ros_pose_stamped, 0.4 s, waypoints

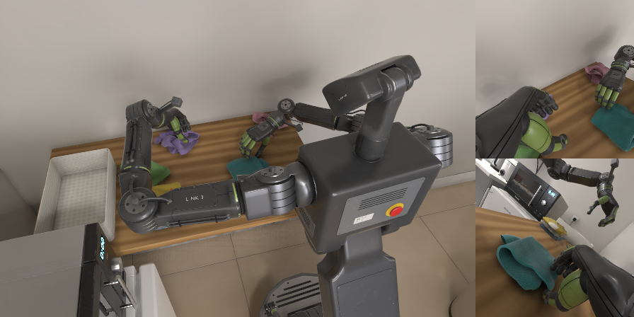R 463 136 926, -15 42 -89, -28 85 45, 37, tips 15 21 124, 21 72 125, 4 73 125, -12 73 122, -28 75 109. L 453 374 1112, -11 -41 -91, -97 25 1, 47, tips 15 -16 124, 21 -78 125, 4 -77 125, -13 -78 122, -28 -80 109. Base. Camera -444 442 1863, 68 -19 -71, -29 -95 -3
right_pose: {position: {x: 0.4626, y: 0.1364, z: 0.9264}, orientation: {x: 0.155, y: -0.961, z: -0.225, w: 0.043}}
right_gripper: {position: 0.0366}
right_thumb: {thumb_x: 0.0152, thumb_y: 0.0210, thumb_z: 0.1244}
right_index: {index_x: 0.0213, index_y: 0.0722, index_z: 0.1249}
right_middle: {middle_x: 0.0036, middle_y: 0.0731, middle_z: 0.1251}
right_ring: {ring_x: -0.0125, ring_y: 0.0730, ring_z: 0.1216}
right_little: {little_x: -0.0276, little_y: 0.0753, little_z: 0.1093}
left_pose: {position: {x: 0.4527, y: 0.3736, z: 1.1118}, orientation: {x: 0.599, y: -0.770, z: 0.131, w: 0.173}}
left_gripper: {position: 0.0470}
left_thumb: {thumb_x: 0.0151, thumb_y: -0.0158, thumb_z: 0.1242}
left_index: {index_x: 0.0208, index_y: -0.0781, index_z: 0.1251}
left_middle: {middle_x: 0.0041, middle_y: -0.0774, middle_z: 0.1250}
left_ring: {ring_x: -0.0127, ring_y: -0.0778, ring_z: 0.1218}
left_little: {little_x: -0.0279, little_y: -0.0804, little_z: 0.1093}
base: {forward: 0.0000, left: 0.0000, turn_left: 0.000}

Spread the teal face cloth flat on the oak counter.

right_pose: {position: {x: 0.4555, y: 0.1624, z: 0.9273}, orientation: {x: 0.155, y: -0.961, z: -0.225, w: 0.042}}
right_gripper: {position: 0.0372}
right_thumb: {thumb_x: 0.0158, thumb_y: 0.0209, thumb_z: 0.1244}
right_index: {index_x: 0.0214, index_y: 0.0721, index_z: 0.1249}
right_ring: {ring_x: -0.0125, ring_y: 0.0729, ring_z: 0.1216}
right_little: {little_x: -0.0275, little_y: 0.0747, little_z: 0.1093}
left_pose: {position: {x: 0.4527, y: 0.3737, z: 1.1118}, orientation: {x: 0.599, y: -0.770, z: 0.131, w: 0.173}}
left_thumb: {thumb_x: 0.0151, thumb_y: -0.0159, thumb_z: 0.1242}
left_index: {index_x: 0.0209, index_y: -0.0782, index_z: 0.1247}
left_middle: {middle_x: 0.0041, middle_y: -0.0780, middle_z: 0.1251}
left_ring: {ring_x: -0.0123, ring_y: -0.0778, ring_z: 0.1217}
left_little: {little_x: -0.0278, little_y: -0.0806, little_z: 0.1093}
base: {forward: -0.0001, left: 0.0000, turn_left: 0.000}
